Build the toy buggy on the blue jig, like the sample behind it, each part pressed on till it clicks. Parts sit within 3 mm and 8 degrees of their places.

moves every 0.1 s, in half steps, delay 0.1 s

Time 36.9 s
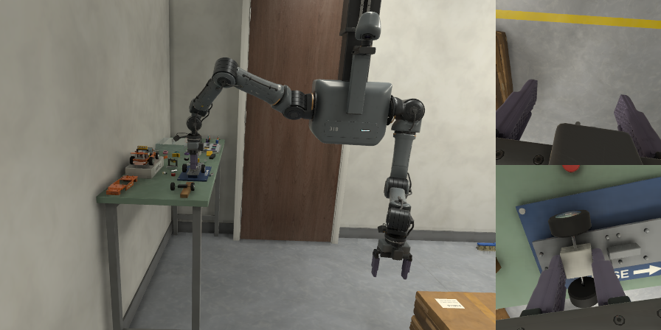C514 R440607640501600500498500600032e478494593 L635663511500600500400500507094e669607595

R500510500
hold
hold
R502510500
R504516500
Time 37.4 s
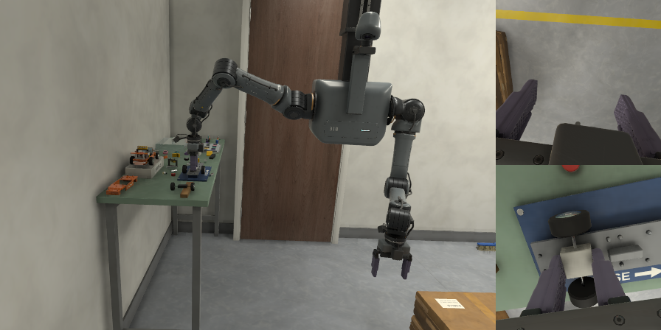C514 R440608640501600500498500600032e478494593 L635663511500600500400500507094e669607595

R504522500
R506526500
R506528500
R506528498498500498500
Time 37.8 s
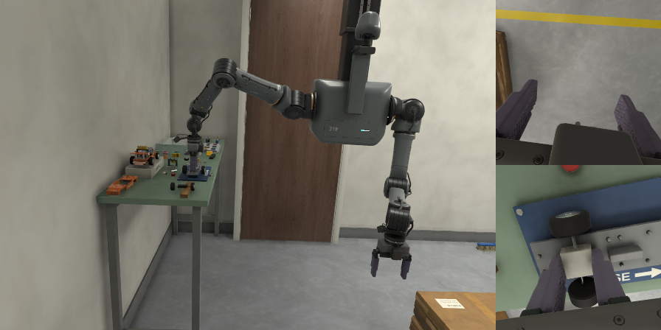C514 R440609640501600500498500600032e478494593 L634664511500600500400500507094e670607595

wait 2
R504520498500500498500
R502512498500500500500
R500506500
R500502500500498500510
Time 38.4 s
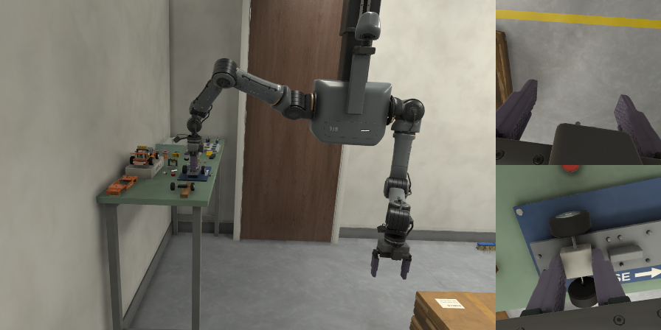C514 R440609640501600500498500600032e478494593 L635664511500600500400500507094e669607595

R500500500500498500506
R498500500500500500500
hold
R500496500
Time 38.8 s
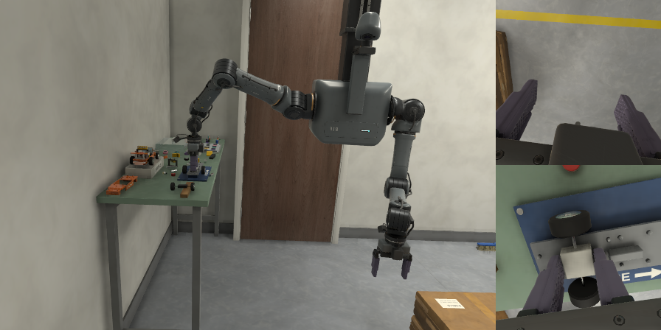C514 R440609640501600500498500600042e478494593 L635663511500600500400500507094e669607595

R502476500
R500454494
R496444466
R495446438500502500489
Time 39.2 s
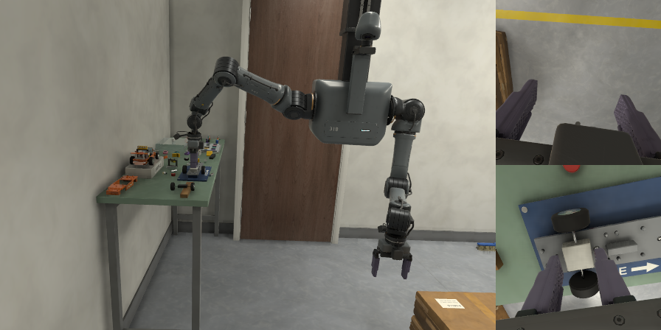C514 R440602639501600500498500600038e481490589 L635663511500600500400500507094e669607595

R496464410500504500500
R495482394500506500500
R495490390
R495490388500504500500e538478464
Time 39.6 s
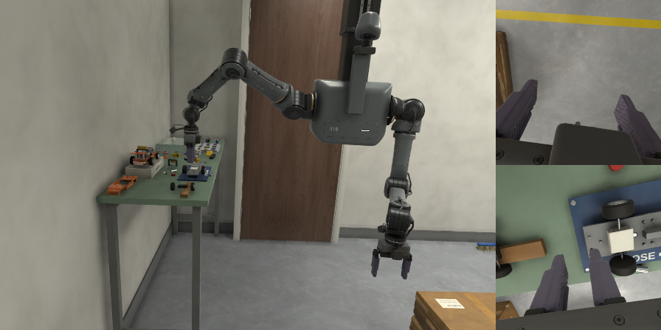C514 R438594618500600500501500600027e490483579 L635663511500600500400500507094e670607595

R493492392500506500500e535480470
R493496400e529488473
R496506414500502500500
R497516430500502500500
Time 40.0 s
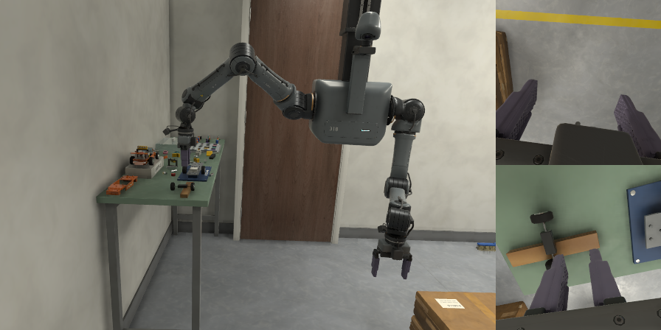C514 R437593595500600500503500600027e497481573 L635663511500600500400500507094e670607595

R498528458500502500500
R499536484
R500524498
hold
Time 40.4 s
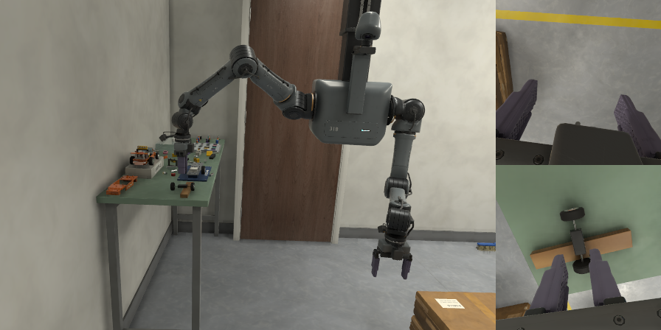C514 R436599587501600500505500600027e496484571 L635663511500600500400500507094e669607595

R498500500
hold
R500504500
R500516500
R500530502
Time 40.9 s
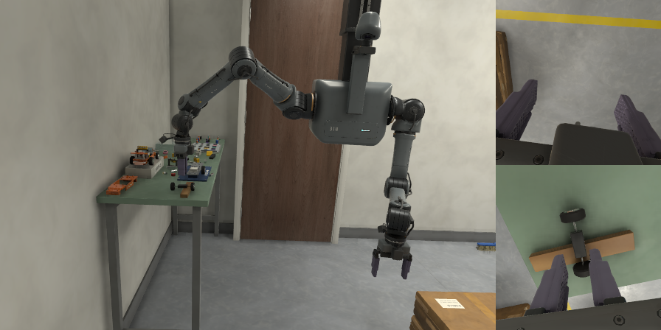C514 R436600587500600500505500600027e495485571 L635663511500600500400500507094e669607595

R500538500
R500540500500498498500
R500536500
R500530500
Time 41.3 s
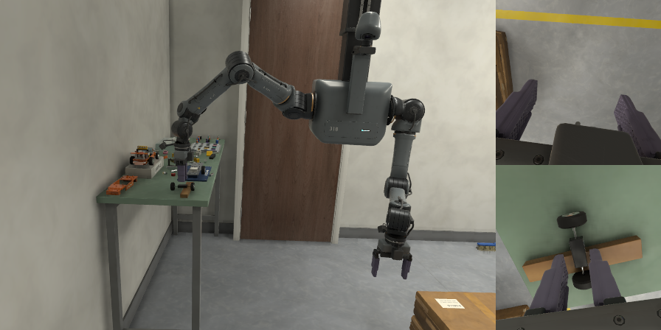C514 R436609587501600500504500600027e492491571 L635663511500600500400500507094e669607595

R500524500
R500518500
hold
R500502500
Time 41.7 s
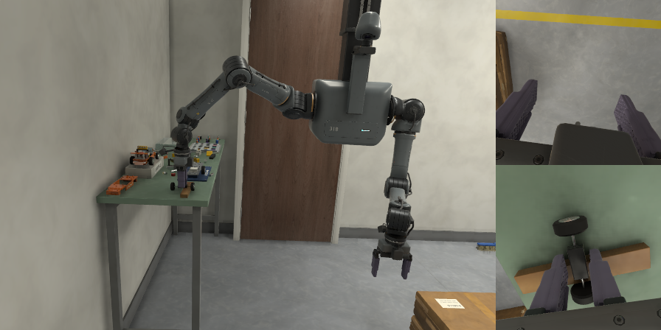C514 R436614587501600500504500600027e490493571 L635663511500600500400500507094e669607595

R500500500498500500472
hold
hold
hold
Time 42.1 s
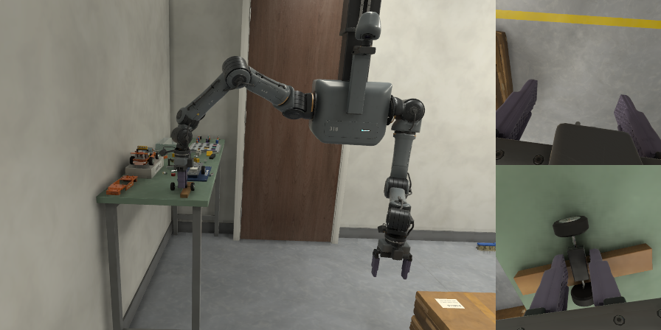C514 R436614587501600499504501600017e490493571 L635663511500600500400500507094e669607595

hold
hold
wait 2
R500480500
R500456504
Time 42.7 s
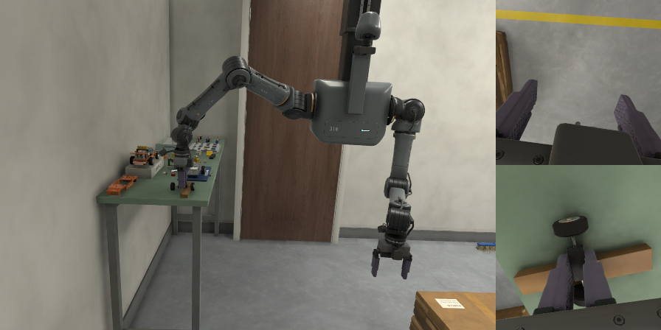C514 R436612587501600499504501600017e491492571 L635663511500600500400500507094e669607595

R501440518
R500436540
R501448572500498500500
R503464600e487482531
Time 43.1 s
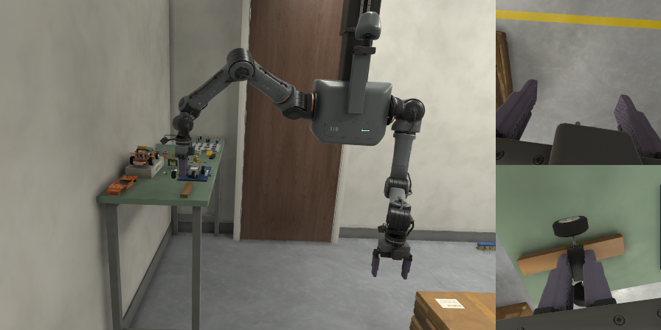C514 R436599596501600499503501600017e493485573 L635663511500600500400500507094e669607595

R503482614500498500500e476494539
R502492616502496500500
R502496616
R504496616500498500500
